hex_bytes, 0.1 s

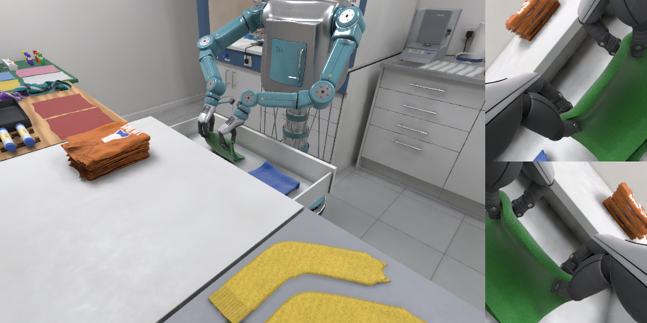R -162 590 1147, 2 100 2, -56 2 -83, 7, tips 16 30 126, 21 52 126, 5 52 126. L -65 590 1044, 2 100 2, 85 -3 52, 8, tips 16 -29 125, 21 -51 126, 4 -52 126. Base. Camera 1364, 0 54 84, 100 0 0

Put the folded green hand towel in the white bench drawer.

7F5850857800800800FFF8008008008008008008008008007EE7C384C7C87FA802FFC800800800800800800800800800800800800
